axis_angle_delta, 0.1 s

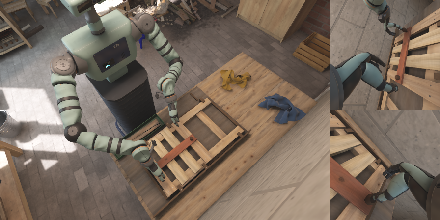R 622 -176 111, 0 0 -100, 100 -3 0, 56, tips 12 5 105, 20 74 106, 6 74 105. L 490 73 185, 35 14 -93, -77 60 -20, 40, tips 12 -3 104, 12 -75 106, 5 -36 62. Base. Camera 823 -212 1085, -41 27 -87, 64 76 -7

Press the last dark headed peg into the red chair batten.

right position: -0.1 -0.1 -1.3; rotation: -0.86 0.31 -0.42 0.1; gripper: 5.6; thumb: 0.0 0.0 0.0; index: 0.0 0.0 0.0; middle: 0.0 0.0 0.0
left position: 0.0 0.0 0.0; gripper: 4.0; thumb: 0.0 -0.1 0.0; index: 0.0 0.0 0.0; middle: 0.0 0.0 0.0
base: 0.0 0.0 0.0
